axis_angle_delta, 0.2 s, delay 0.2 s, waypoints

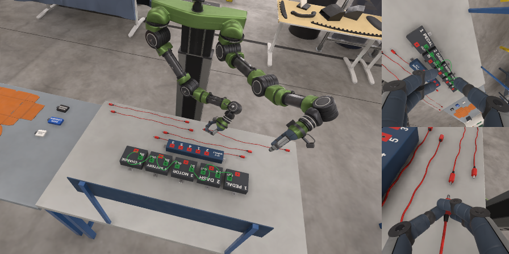R 392 207 61, 2 -70 -71, -93 -27 24, 0, tips 0 -8 142, 12 -4 141, -12 13 146. L 736 493 468, 15 -40 -90, 80 -49 35, 26, tips 0 22 146, 12 -21 147, -12 -21 147. Base. Camera 1325 208 1203, -63 -8 -78, -22 97 8

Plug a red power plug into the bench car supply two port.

right position: 3.7 1.1 1.5; rotation: 0.98 -0.20 -0.07 20.1; thumb: 0.0 2.5 -1.5; index: 0.0 -1.3 -0.8; middle: 0.0 -3.1 -1.7
left position: 0.0 0.0 0.0; rotation: 0.67 0.74 0.00 0.1; gripper: 2.6; thumb: 0.0 0.0 -0.1; index: 0.0 0.0 0.0; middle: 0.0 0.0 0.0
base: 0.0 0.0 0.0
